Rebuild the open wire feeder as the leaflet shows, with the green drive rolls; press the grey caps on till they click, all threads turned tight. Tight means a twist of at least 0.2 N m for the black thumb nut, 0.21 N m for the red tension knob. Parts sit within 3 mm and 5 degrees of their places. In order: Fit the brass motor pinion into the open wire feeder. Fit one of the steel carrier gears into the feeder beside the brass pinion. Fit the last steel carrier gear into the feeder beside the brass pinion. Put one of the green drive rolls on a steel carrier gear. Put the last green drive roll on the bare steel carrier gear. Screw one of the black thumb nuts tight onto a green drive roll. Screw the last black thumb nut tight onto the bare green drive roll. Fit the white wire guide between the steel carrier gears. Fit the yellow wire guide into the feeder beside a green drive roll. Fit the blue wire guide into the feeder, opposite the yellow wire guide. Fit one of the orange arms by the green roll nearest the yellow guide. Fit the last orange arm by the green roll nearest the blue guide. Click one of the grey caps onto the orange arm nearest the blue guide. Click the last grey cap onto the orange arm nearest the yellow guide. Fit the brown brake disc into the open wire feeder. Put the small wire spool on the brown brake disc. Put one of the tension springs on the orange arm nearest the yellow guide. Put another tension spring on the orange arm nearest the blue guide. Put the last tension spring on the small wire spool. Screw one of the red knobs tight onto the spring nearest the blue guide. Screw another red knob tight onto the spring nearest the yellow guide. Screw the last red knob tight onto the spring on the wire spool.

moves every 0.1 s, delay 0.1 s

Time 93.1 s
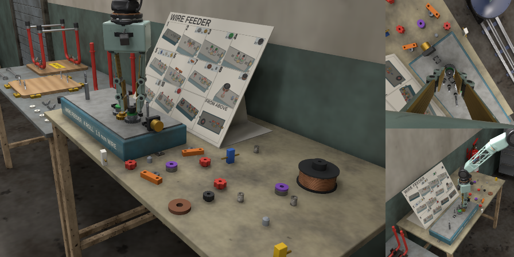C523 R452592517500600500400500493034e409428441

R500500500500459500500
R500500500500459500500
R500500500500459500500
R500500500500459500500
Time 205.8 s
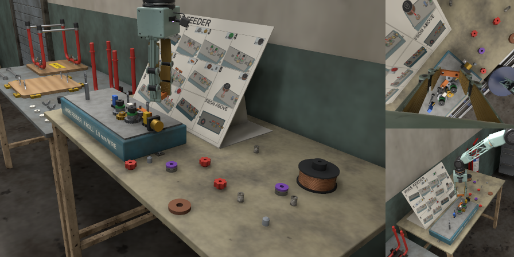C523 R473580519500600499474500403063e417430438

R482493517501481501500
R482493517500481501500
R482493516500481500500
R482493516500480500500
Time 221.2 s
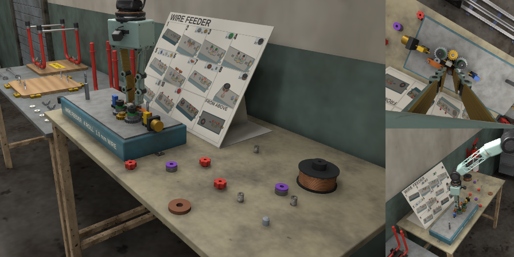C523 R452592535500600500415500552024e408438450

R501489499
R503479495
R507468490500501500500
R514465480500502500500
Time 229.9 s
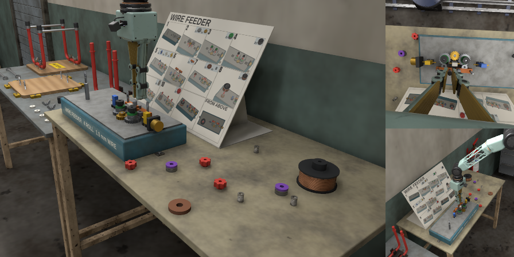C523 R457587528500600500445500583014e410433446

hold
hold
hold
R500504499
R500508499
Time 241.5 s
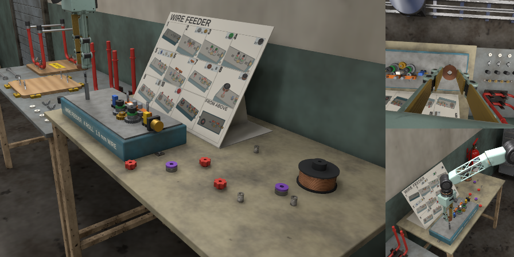C523 R403570569500600500445500583047e378440463

hold
hold
R500502500
R500505500
R500506500
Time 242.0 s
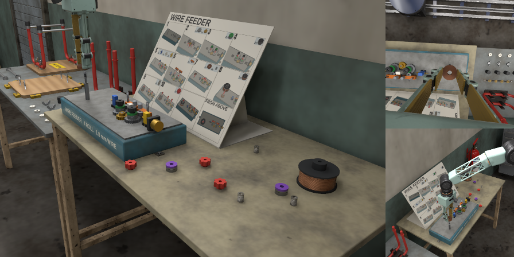C523 R403570569500600500445500583047e378440463

R500507500
R500511500
R500517500
R500520500
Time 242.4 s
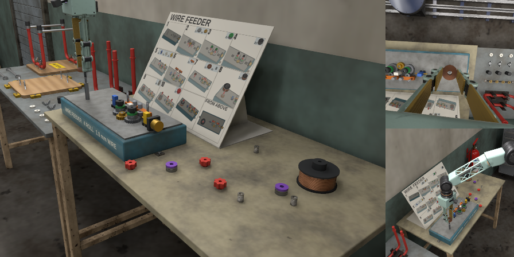C523 R403575569500600500445500583047e378442465

R500519500
R500518500
R500517500
R500512500
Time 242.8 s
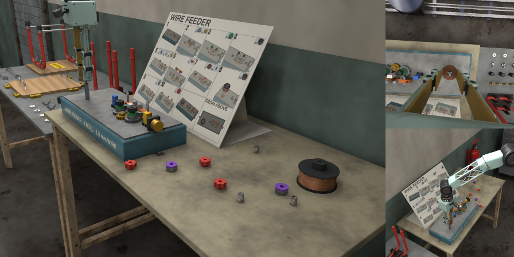C523 R403583569500600500445500583047e379446467

R500507500
R500503500
hold
hold
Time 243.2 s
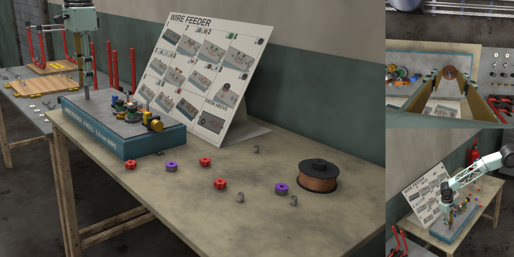C523 R403586569500600500445500583047e379447467

hold
R500505500
R500511500
R500520500
R500524500
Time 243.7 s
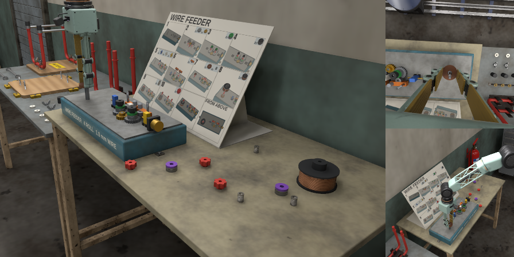C523 R403590569500600500445500583047e379449469

R500524500
R500519500
R500512500
R500508500
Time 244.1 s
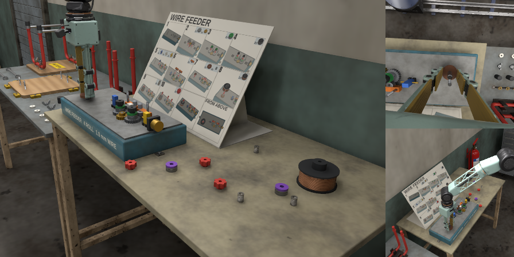C523 R403598569500600500445500583047e380453471

R500504500
hold
hold
R500500500500500500517
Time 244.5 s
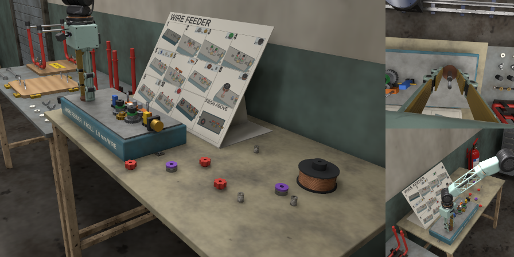C523 R403599569500600500445500583047e380453471

hold
hold
hold
hold
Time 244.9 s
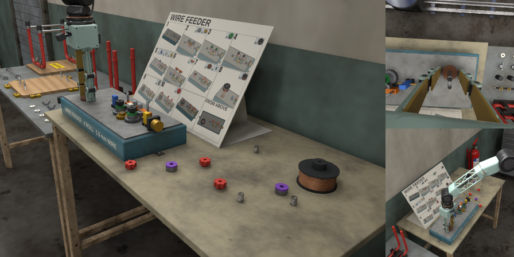C523 R403599569500600500445500583064e380453471

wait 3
R500498500
R500492500
R500484500
R500471499
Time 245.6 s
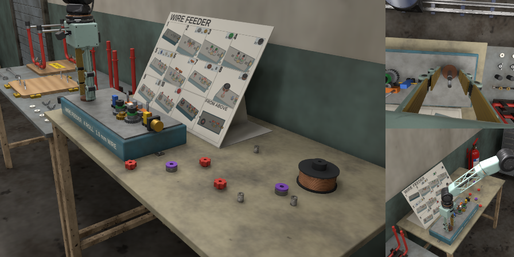C523 R403596569500600500445500583064e379451470

R500459499
R504448498
R510447494
R522454487
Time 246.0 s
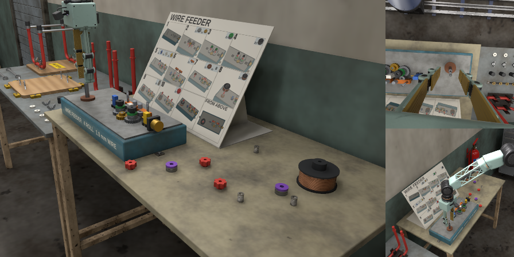C523 R405577568500600501445500583064e379441464

R533464480
R543479474
R548490471499500500540
R549500470499500500540
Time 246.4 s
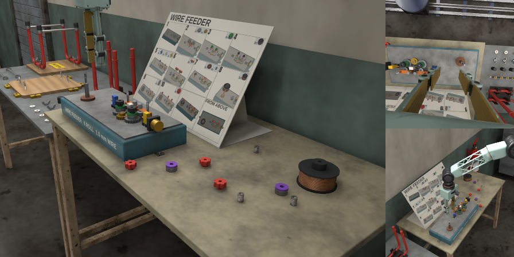C523 R424566557500600501445499583066e387433455

R549505470499500500540
R549507470499500500540
R548509470499500499534
R548509470499500499500
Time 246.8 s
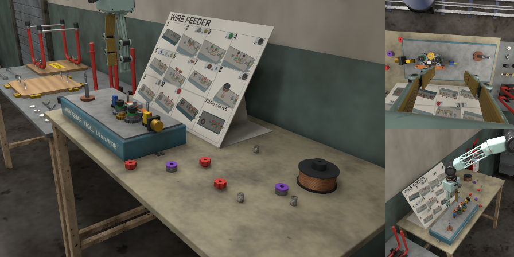C523 R442569546499600501445499583113e399432449

R548509470
R549509470
R548508470
R548509470
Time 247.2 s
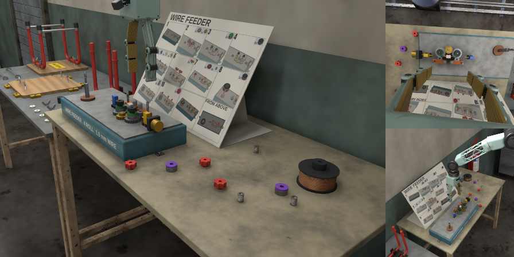C523 R463572534499600500444499583118e411432444

R548509469
R548509469
R548508469
R548509470
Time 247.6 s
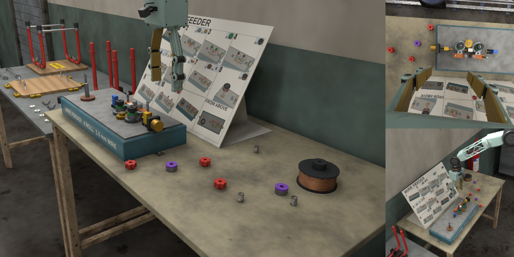C523 R484576521499600500444499583118e423434438

R547509469
R547509469
R548508469
R548508469
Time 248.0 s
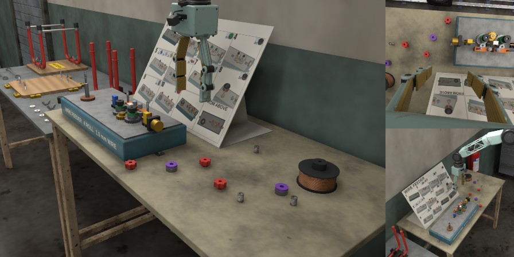C523 R504580509499600500444499583118e436438432

R547509469
R547509469
R547510468
R547508468
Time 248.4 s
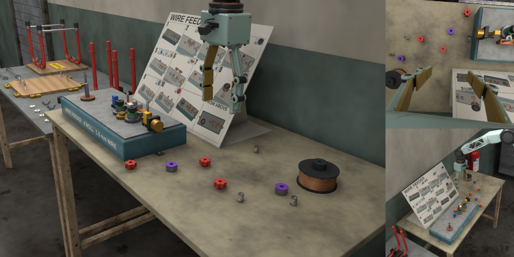C523 R524583496499600500444499583118e448444425

R547509468
R547509468
R546509467
R546510467
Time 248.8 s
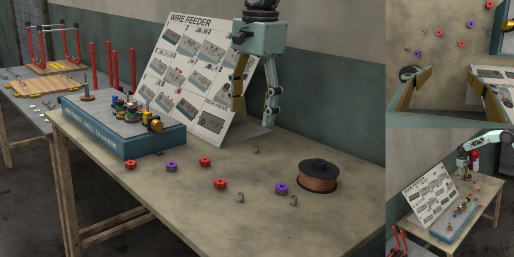C523 R544587483499600500444499583118e460452418

R546509467
R546509467
R545509467
R543511468500499498500
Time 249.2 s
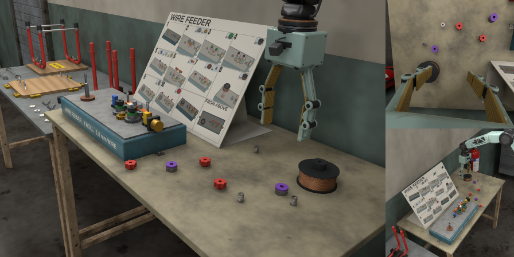C523 R564591469499600500444499583118e471463411

R540512469
R532513475
R524515481
R514514490
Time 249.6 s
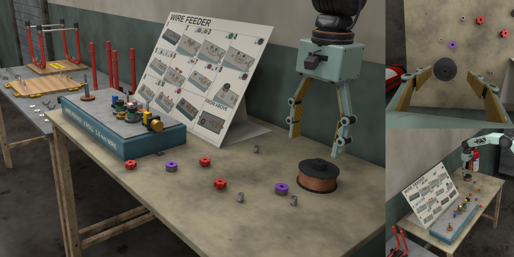C523 R578596458499600500444499583118e480474405

R507511496
hold
hold
hold
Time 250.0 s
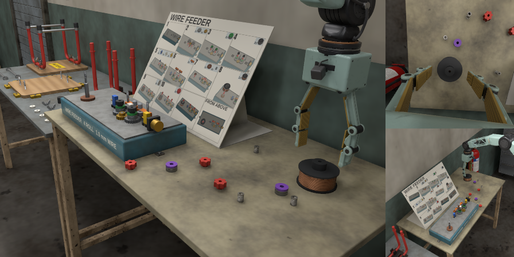C523 R580599457500600500444500583118e481475405

R500500500
R500501500
R500504500
R500508500
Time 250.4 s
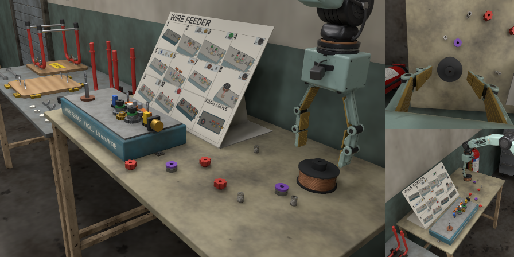C523 R580599457500600500444500583118e481475405

R500515500
R500519500
R500520500
R500517500500500500500
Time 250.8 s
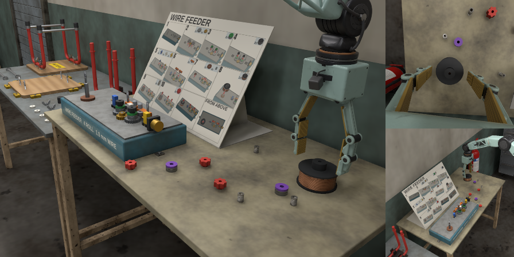C523 R580607457500600500444500583118e482479406

R500512500
R501508500
R500503500
hold
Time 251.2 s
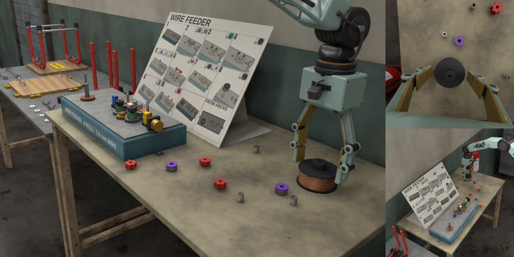C523 R580610457500600500444500583118e483482406

hold
hold
R500505500
R500509500
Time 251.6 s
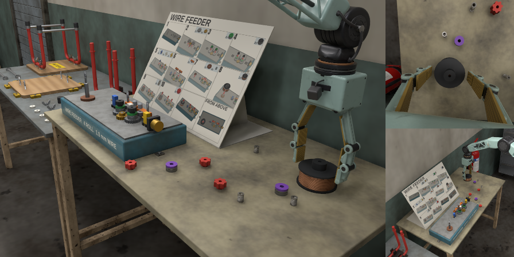C523 R580611457500600500444500583118e483482406

R500515500
R500516500
R501513500
R500509500
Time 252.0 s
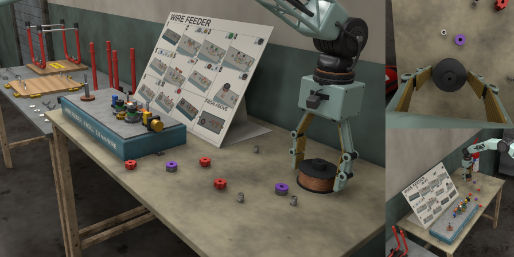C523 R580617457500600500444500583118e484485406

hold
hold
R500500500
R500500500500500500460
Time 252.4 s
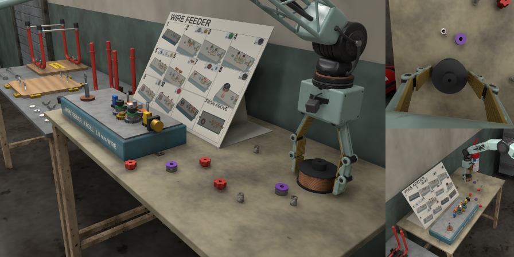C523 R580618457500600500444500583118e484486407

R500500500500500500460
R500500500500500500460
R500500500500500500460
R500501500500500500460
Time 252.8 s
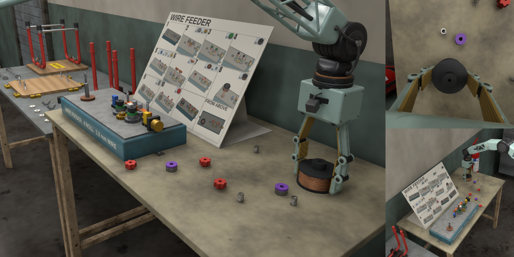C523 R580618457500600500444500583098e484486407

R500501500500500500490
R500501500500500500490
R500501500500500500490
hold
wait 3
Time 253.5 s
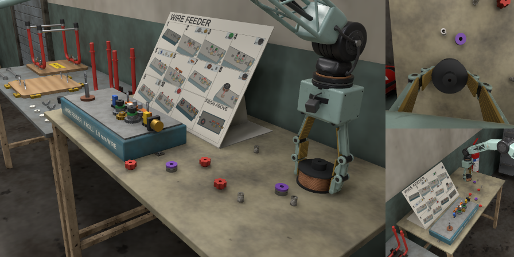C523 R580618457500600500444500583098e484486407

hold
R500498500
R500496500
R500492500
R500487500
R500482500
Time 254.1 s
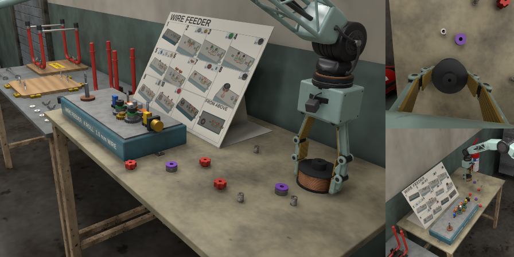C523 R580616457500600500444500583098e484485406

R499480501
R498475502
R495471504
R490468506
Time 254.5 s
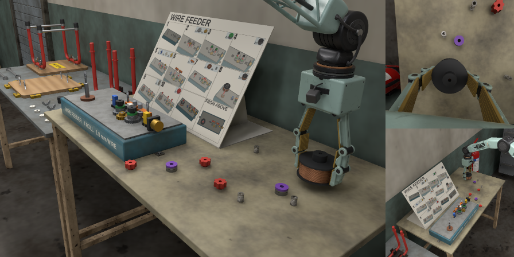C523 R579609458500600500444500583098e482479406

R485468510
R478466515
R471467520
R463472524
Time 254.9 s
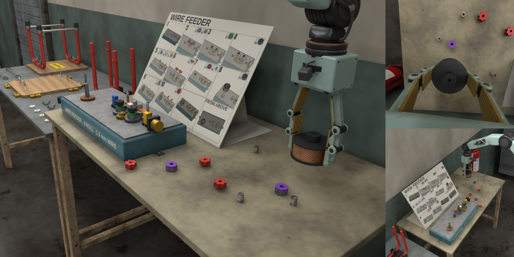C523 R572597462501600500444500583098e475466408

R458476528
R454481530
R453485531
R452488531
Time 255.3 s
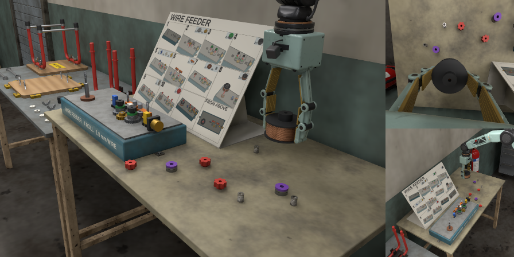C523 R553589474502600500444501583098e463452415

R452488531
R453488531
R453489531
R453489532500501502500
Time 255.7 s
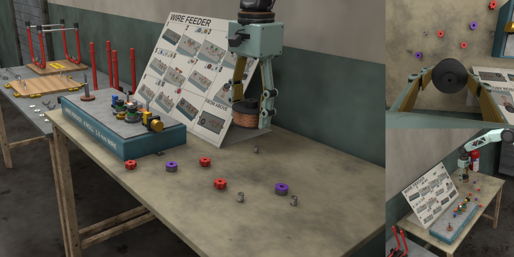C523 R533586487502600500444501583098e451444421

R452489531
R453488531
R453488531
R453489531
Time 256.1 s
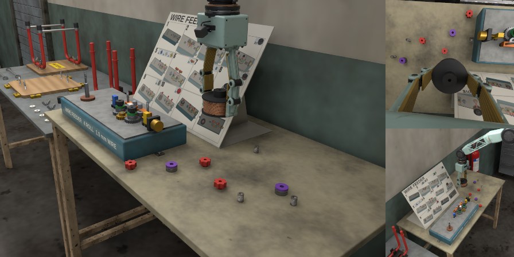C523 R510582501501600500445501583098e439438428

R453489532
R452489531
R453489531
R453489531
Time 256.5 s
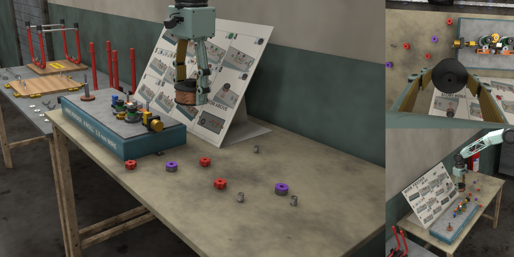C523 R493580512501600499445501583098e427434435

R453488531
R452488531
R453489531
R453490531
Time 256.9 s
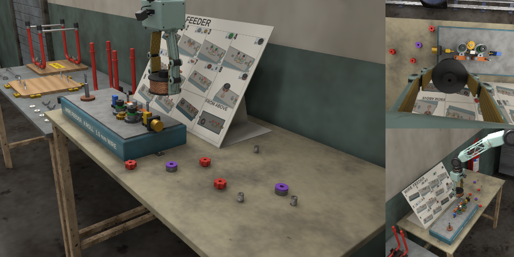C523 R472576525501600499445501583098e415432441

R453490531
R453489532
R453489532
R453489531
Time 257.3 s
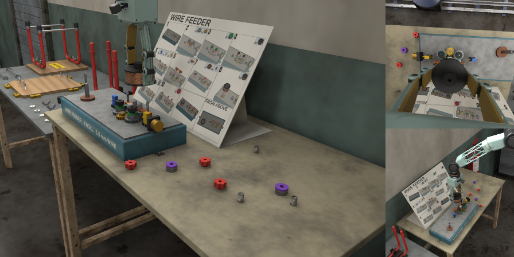C523 R452573538500600499445501583098e403431447

R453489531
R453489531
R453490531
R455490530
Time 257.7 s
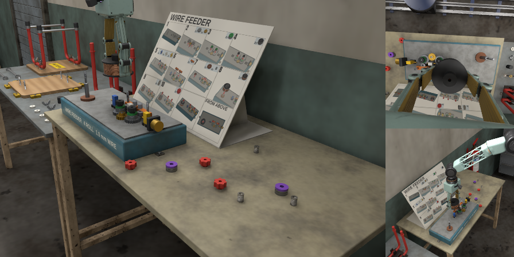C523 R432570551500600499445501583098e392433454

R457490528
R461490525
R466493523
R471496520
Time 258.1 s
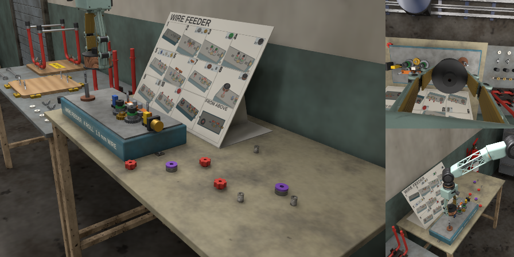C523 R412567563500600499445501583098e382436459

R475499517
R481501512
R487503508
R493504504
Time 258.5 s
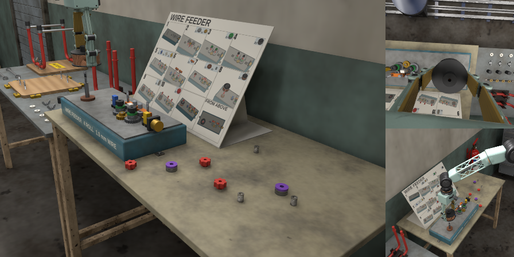C523 R404568568500600499444501583098e378439463

R497503502
hold
hold
hold
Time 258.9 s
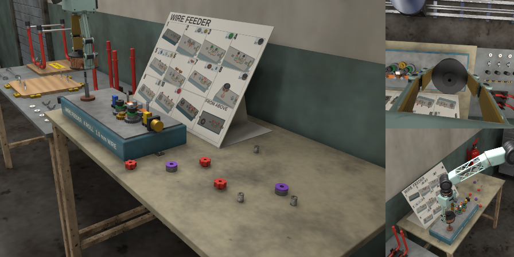C523 R403570569500600500444500583098e378440463

hold
hold
R499502499
R499508499
R500517500
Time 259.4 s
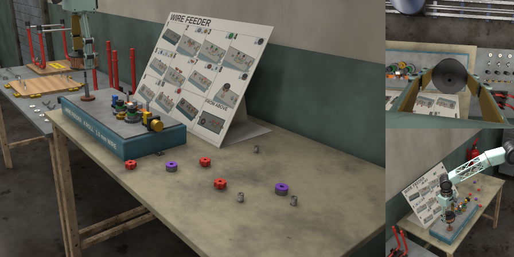C523 R403571569500600500444500583098e378441464

R500520500
R500519500
R500513500
R500508499
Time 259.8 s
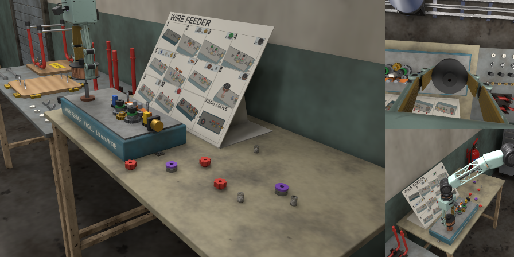C523 R403581569500600499444500583098e378445466

R500506499
R500504500
R500504500
R500504499
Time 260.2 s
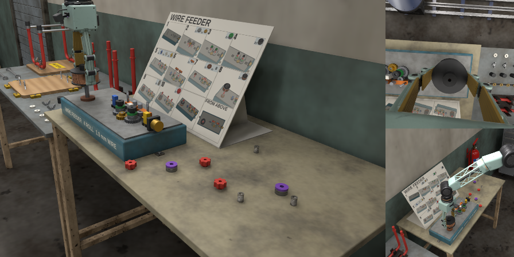C523 R403585569500600500444500583098e379446467

R500504499
R500504500
R500504500
R500503500
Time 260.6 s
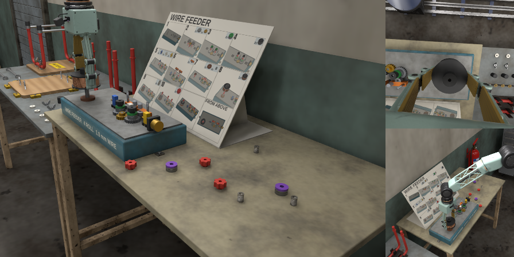C523 R403588569500600500444500583098e379448468

R500502500
hold
hold
hold
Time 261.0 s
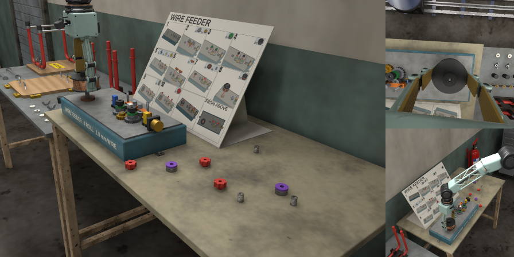C523 R403590569500600500445500583098e379448469

R500501499
R500508499
R500513500
R500513500
